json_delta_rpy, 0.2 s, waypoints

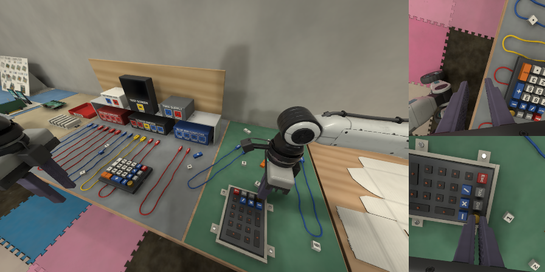R 346 -225 62, 0 0 -100, 89 -45 0, 7. L 398 336 126, 0 0 -100, 100 -9 0, 29. Base. Head -8 39. Camera 154 -12 474, 77 -11 -63, -14 -99 0

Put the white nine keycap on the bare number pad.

{"right": {"position": {"x": 22.7, "y": -14.9, "z": 12.7}, "rotation": {"roll": -0.7, "pitch": 0.1, "yaw": 4.3}, "grip": 0.22}, "left": {"position": {"x": 0.3, "y": -0.1, "z": -0.3}}, "base": {"forward": -0.2, "left": 0.0, "turn_left": 0.0}}
